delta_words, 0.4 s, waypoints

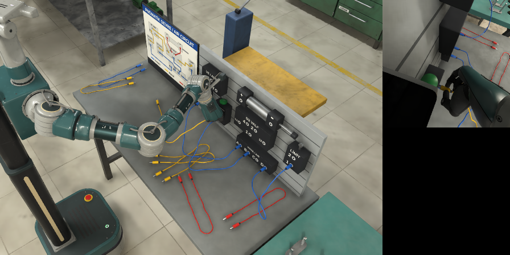R 106 1137 1103, 3 86 51, 54 42 -73, 0, tips 17 36 106, 19 56 108, 7 45 62, -10 43 56, -22 42 51. Base. Camera 1277, 0 74 67, 100 0 0

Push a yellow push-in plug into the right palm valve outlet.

R right 10 up 1 away 9 cw 3t503522485i505478482m500500500r500500500l500499501 B500499500
